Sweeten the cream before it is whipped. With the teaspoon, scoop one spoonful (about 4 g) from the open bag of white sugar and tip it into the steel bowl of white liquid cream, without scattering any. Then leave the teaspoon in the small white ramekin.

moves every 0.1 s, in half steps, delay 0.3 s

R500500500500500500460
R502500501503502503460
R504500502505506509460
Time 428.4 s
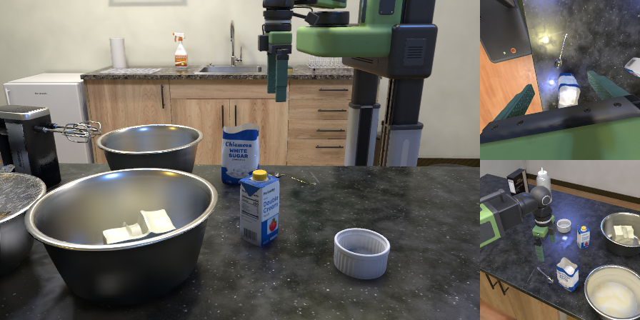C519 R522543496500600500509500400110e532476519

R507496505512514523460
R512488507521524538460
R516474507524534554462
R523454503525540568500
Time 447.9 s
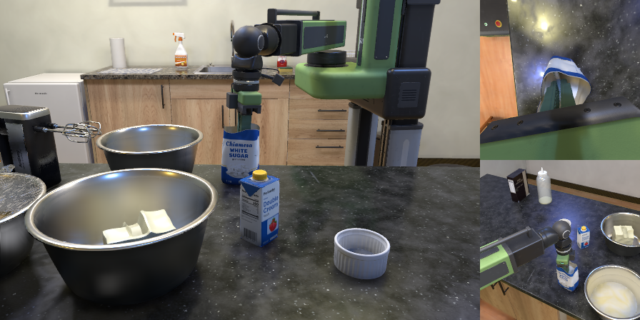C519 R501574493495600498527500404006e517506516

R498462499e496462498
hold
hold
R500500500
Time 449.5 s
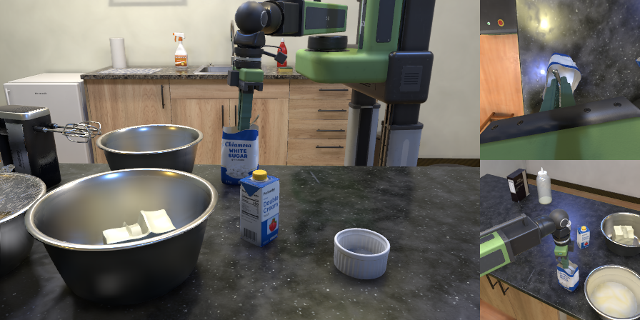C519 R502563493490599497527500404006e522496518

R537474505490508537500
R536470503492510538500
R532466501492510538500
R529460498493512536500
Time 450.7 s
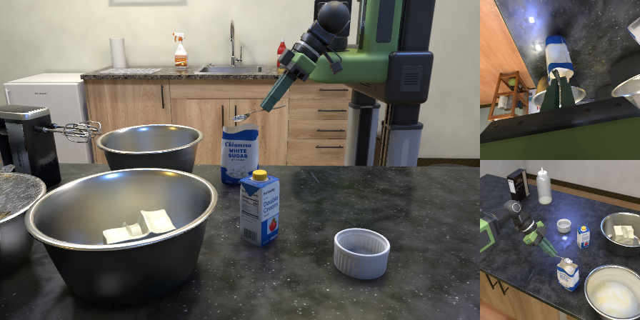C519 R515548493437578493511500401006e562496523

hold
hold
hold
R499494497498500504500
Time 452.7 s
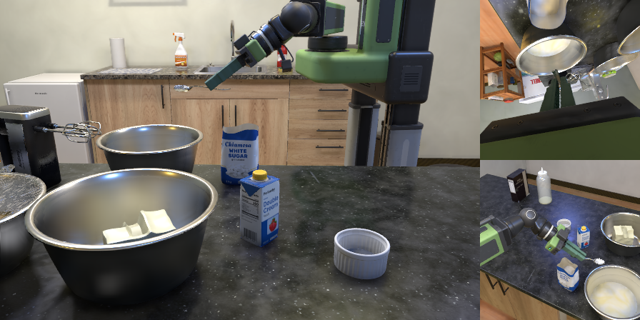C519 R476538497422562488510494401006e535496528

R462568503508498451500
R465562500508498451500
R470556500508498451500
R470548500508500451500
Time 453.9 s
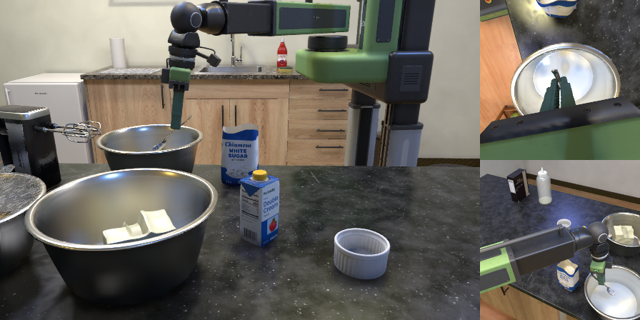C519 R457563498491600499510500400006e477496516

R487484499505500465500
R492486499503500473500
R496490500502500481500
R497494501
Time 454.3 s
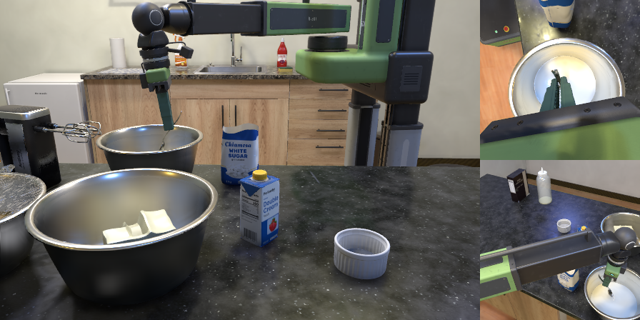C519 R454562498517598502510500400006e459496513

hold
hold
hold
hold
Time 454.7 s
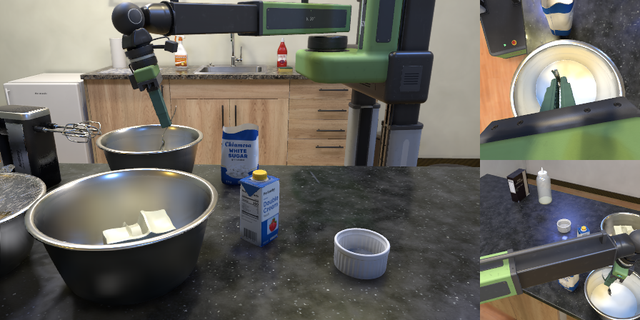C519 R453561497527596503510500400006e453496512

R504502500499500506500
R509508500498500514500
R522514501498500530500
R533516499496500544500
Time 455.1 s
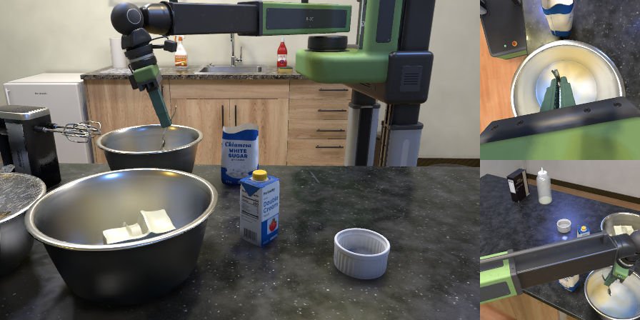C519 R453561497528596503510500400006e453496513

R542510499496500559500
R546498494494500567500
R547484492493498571500
R550468487493498571500
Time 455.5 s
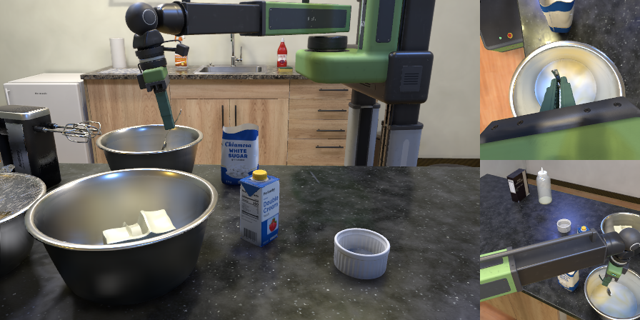C519 R457563497511599501510500400006e471496515

R552452481492498573500
R556436472492496573500
R567420457491492570500
R579410441491486566500
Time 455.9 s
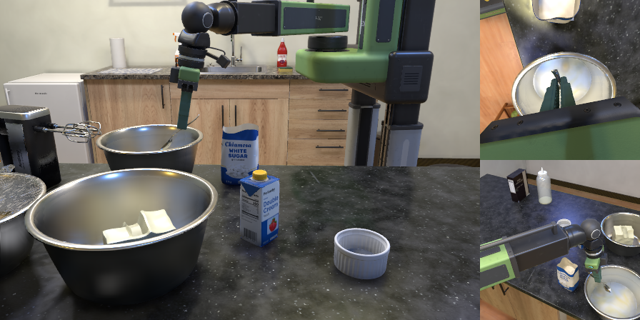C519 R464560496471596498510501400006e502496518

R597418420491480555500
R613434403490472542500
R623454390492464527500
R629468382494460519500
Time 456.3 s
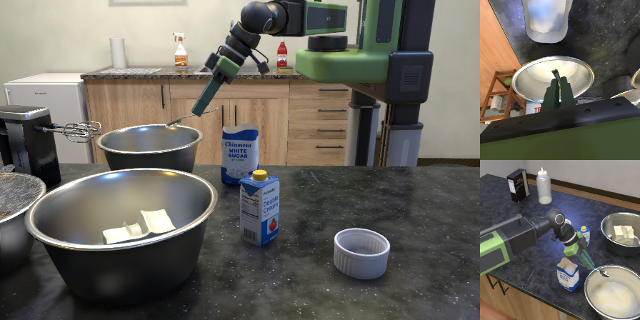C519 R476548489437577491515500401006e532496517

R630478378494456513500
R634486376497454507500
R632494375498454504500
R631502372500454500500
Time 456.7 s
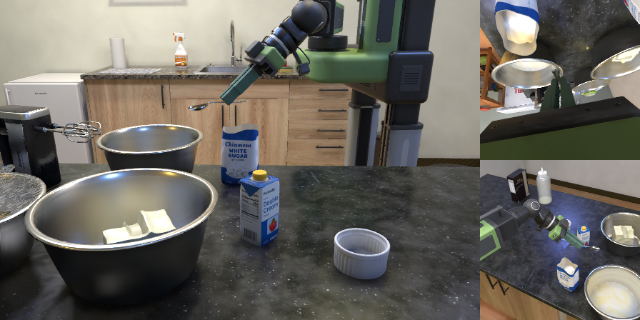C519 R496540471429566475533500406006e552496511

R627510370502454495500
R626518368506456492500
R623526366509456489500
R621534365513458486500
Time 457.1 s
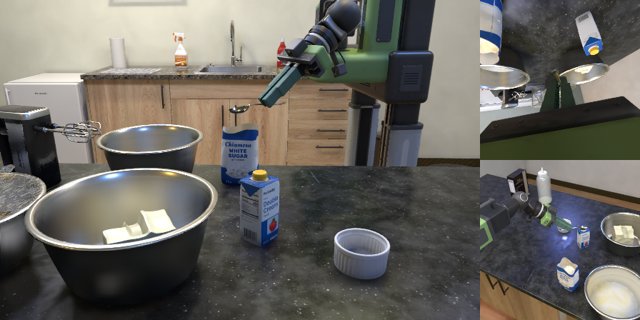C519 R517539451436564457556501417006e565496503

R617544368519462482500
R612552370523466477500
R596562381531472474500
R581566396536478472500
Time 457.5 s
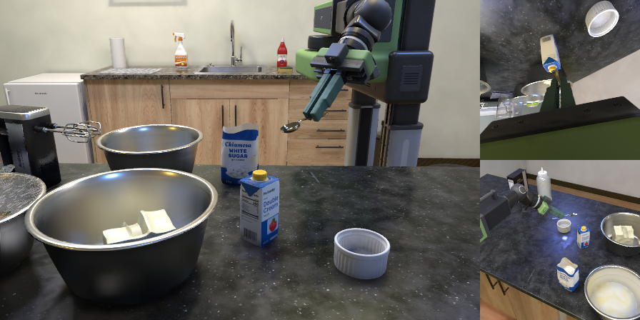C519 R538543430451569448574501432006e573496487

R555556426534486473500
R531540455527492479500
R512522479
hold
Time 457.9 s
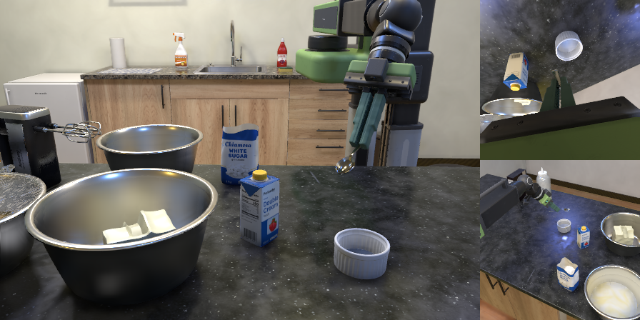C519 R553552411468583455583501444006e575496464

hold
hold
hold
R500504500
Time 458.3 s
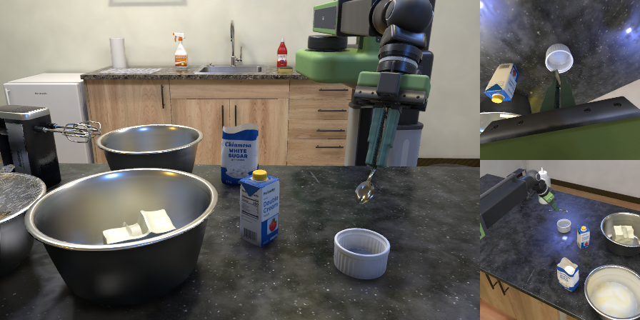C519 R556556407475589462584500446006e573496457

R500514500e500514500
R500530500e500530500
R500548500e497544497
R500564500e494554493
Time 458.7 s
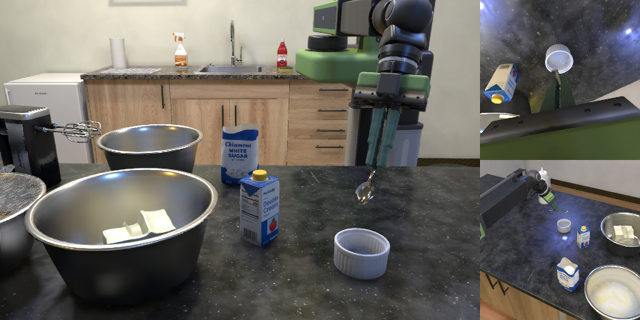C519 R556556407475589462584500446006e573497457

R500574500e494558489
R500574500e495560491
R500570500e496560494
R500568500e499560497
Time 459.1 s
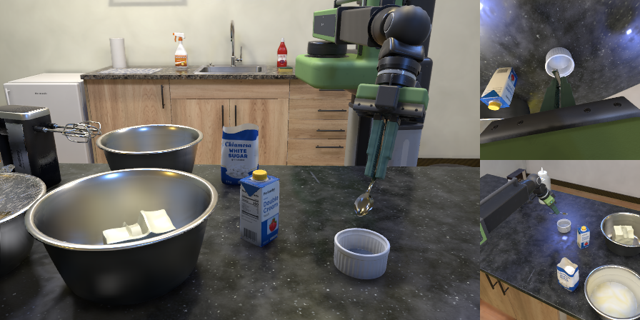C519 R556564407476589462584500446006e573505457

R500568500e498560499
R500566500e498560499
R500562500e499560502
R500552500e504558506
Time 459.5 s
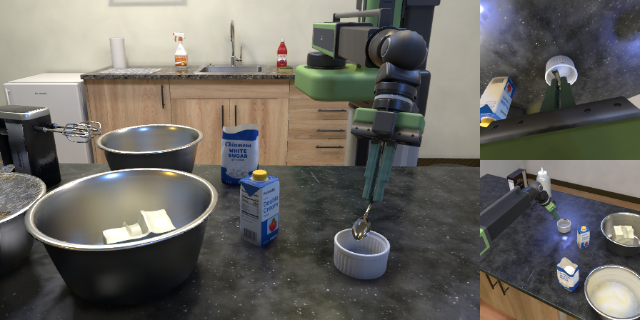C519 R556574407476590463584500446006e573515456

R500536500e502540505
hold
hold
hold
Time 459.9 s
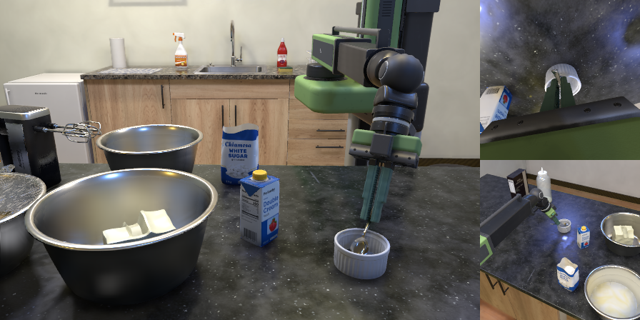C519 R556583407476589462584500446006e573524457

hold
R500500500500500500525
hold
hold
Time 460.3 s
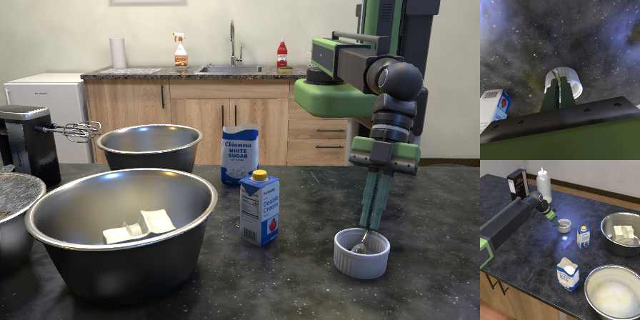C519 R556585407475589462584500446006e573525457

hold
hold
hold
R498496499497500501500
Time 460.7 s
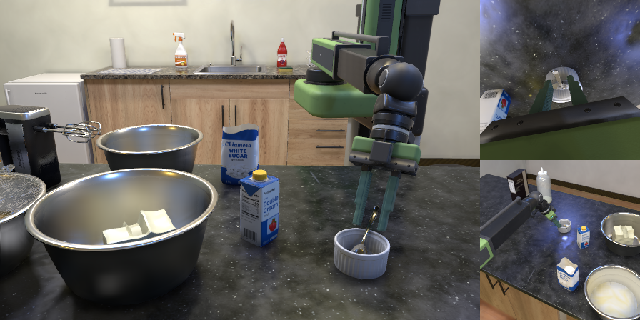C519 R556585407475589462584500446031e573525457

R498492499494500504500
R499480497485500509500
R499470497479500513500
R498456499472500518500
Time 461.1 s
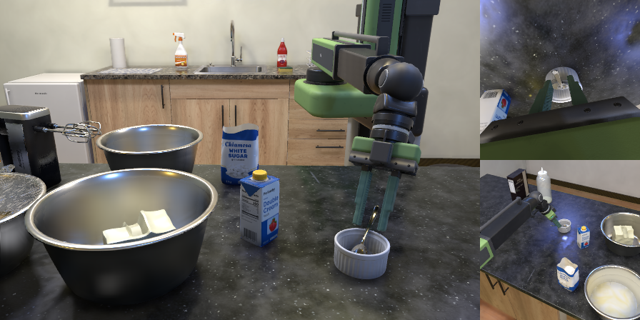C519 R556585407475589461584500446031e574525458

R497446501467500520500
R500436504463500523500
R504430506463500523500
R508430508466500522500
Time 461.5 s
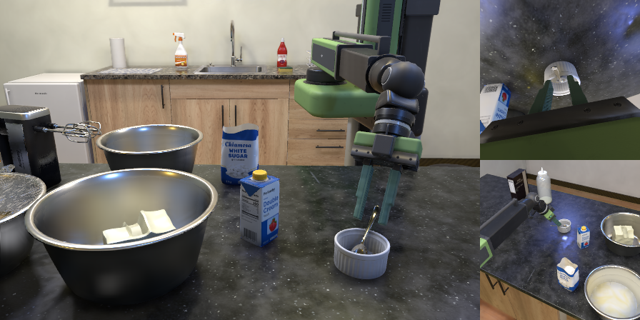C519 R556580406469581451584500446031e578525465

R509434510469500521500
R507446510476498515500
R506460507482498512500
hold
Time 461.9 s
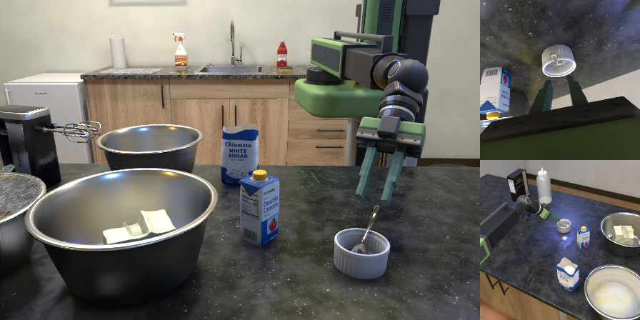C519 R556569407459566436584500446031e584525476

hold
hold
hold
hold
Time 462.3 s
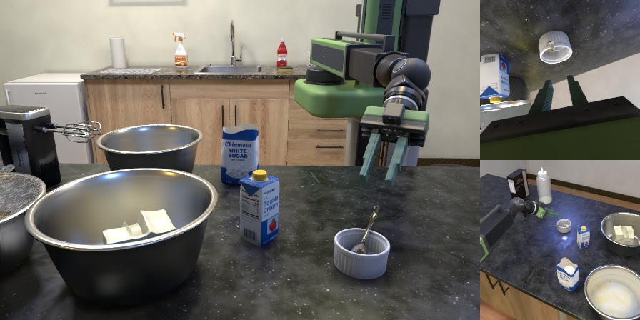C519 R557563408456557430585500447031e586525480

hold
hold
hold
hold
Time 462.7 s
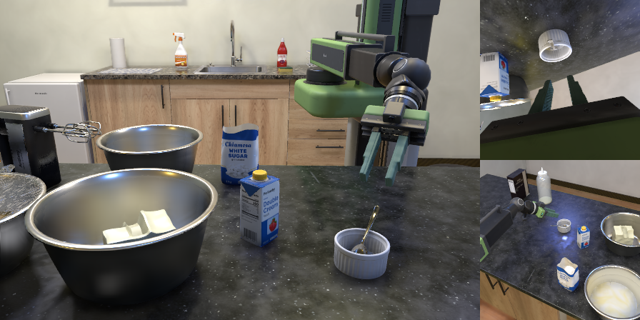C519 R557563408456556430585500447031e586525480

hold
hold
hold
hold
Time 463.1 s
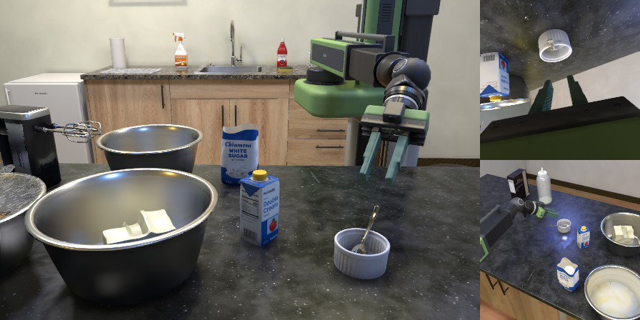C519 R557563408456556430585500447031e586525480

hold
hold
hold
hold
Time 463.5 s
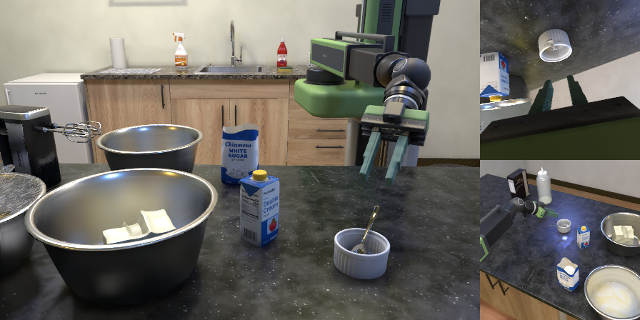C519 R557563408456556430585500447031e586525480

hold
hold
hold
hold
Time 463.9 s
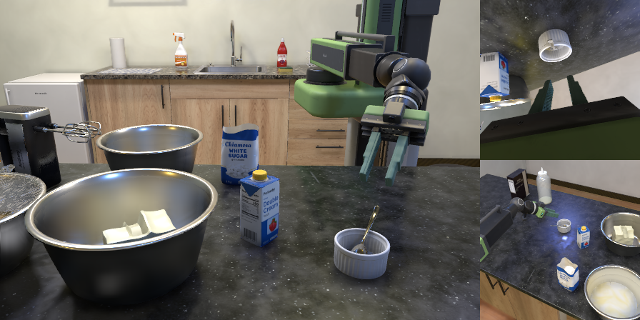C519 R557563408456556430585500447031e586525480

done
